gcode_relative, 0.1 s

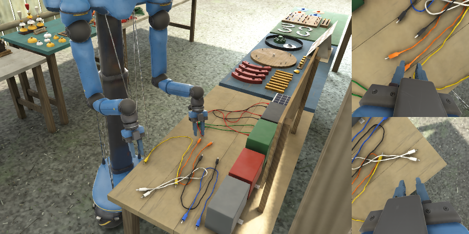R 546 -139 144, 40 0 -91, 0 -100 0, 30. L 479 254 75, 39 -11 -91, -29 -96 -1, 30. Base. Camera 1522 -539 1079, -70 43 -57, 50 86 4

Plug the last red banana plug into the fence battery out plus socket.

M100 (base) -12.9 13.5 0.0
